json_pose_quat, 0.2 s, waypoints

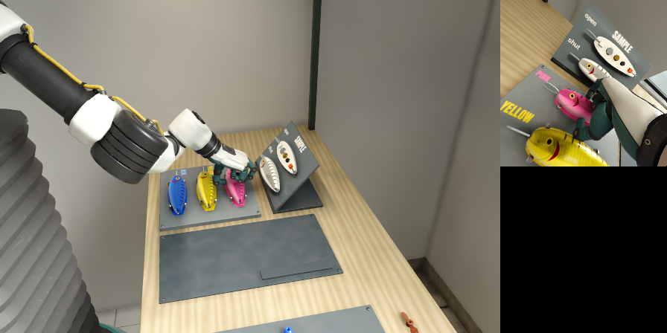R 261 -566 17, 2 1 -100, 25 -97 0, 27, tips 16 18 106, 16 76 107, 7 44 63, -10 43 56, -22 42 51. Base. Camera -644 -690 646, 84 8 -53, 7 -100 -4
{"arm": {"position": [0.261, -0.566, 0.017], "rotation": [0.003, -0.992, -0.127, -0.011], "gripper": 0.027, "thumb": [0.016, 0.018, 0.106], "index": [0.016, 0.076, 0.107], "middle": [0.007, 0.044, 0.063], "ring": [-0.010, 0.043, 0.056], "little": [-0.022, 0.042, 0.051]}, "base": [0.000, 0.000, 0.000]}

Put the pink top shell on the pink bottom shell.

{"arm": {"position": [0.261, -0.566, 0.022], "rotation": [0.003, -0.992, -0.127, -0.012], "thumb": [0.015, 0.017, 0.106], "little": [-0.021, 0.041, 0.052]}}
